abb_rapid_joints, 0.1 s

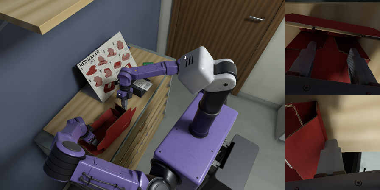R joints 74 39 95 87 73 93 15, 504 -107 944, -20 35 -92, -2 -94 -35, 0. L joints 126 25 26 101 129 42 109, 505 164 947, 2 -23 -97, 100 -1 3, 57. Torso joints 824. Base. Camera 3 406 1927, 37 -52 -77, -80 -60 2
T_ROB_R: MoveAbsJ [73.7,39.4,95.2,87.1,73.3,92.7,15.4], vmax, fine, tool0;
T_ROB_R: g_MoveTo 0.0;
T_ROB_L: MoveAbsJ [125.7,25.4,26.2,101.0,128.8,42.1,108.5], vmax, fine, tool0;
T_ROB_L: g_MoveTo 57.2;
Set_torso [823.5];
Set_base [0.0,0.0,0.0];

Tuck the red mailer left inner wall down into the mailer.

T_ROB_R: MoveAbsJ [73.7,39.0,95.2,86.1,73.6,92.8,14.8], vmax, fine, tool0;
T_ROB_L: MoveAbsJ [123.5,24.7,26.8,99.1,129.0,42.9,107.5], vmax, fine, tool0;
T_ROB_L: g_MoveTo 58.1;
